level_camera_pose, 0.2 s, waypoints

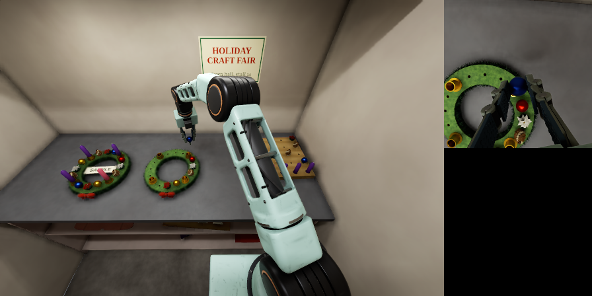R -174 583 642, -7 98 17, 94 1 35, 30. Base. Camera 726, 0 72 70, 100 0 0
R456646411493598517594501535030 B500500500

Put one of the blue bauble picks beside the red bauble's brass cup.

R447646409493598517593501537024
